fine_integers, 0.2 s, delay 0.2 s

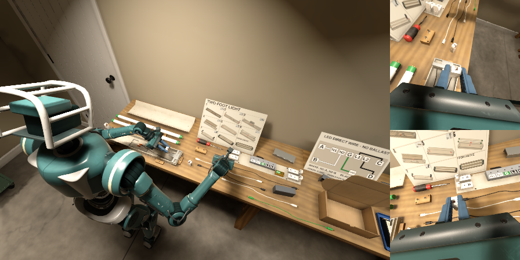R 424 -553 163, 75 0 -66, 1 -100 1, 13. L 367 -196 134, 5 -75 -66, -100 -7 1, 25. Base. Camera -158 -582 1050, 61 23 -76, 37 -93 1
42423,-55255,16263,28572,223,12979,1333,36661,-19618,13386,17893,-16606,7946,2464,0,0,0

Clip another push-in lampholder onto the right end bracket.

42425,-55290,16238,28579,219,12973,0,36664,-19655,13381,17897,-16613,7947,0,2,6745,-1
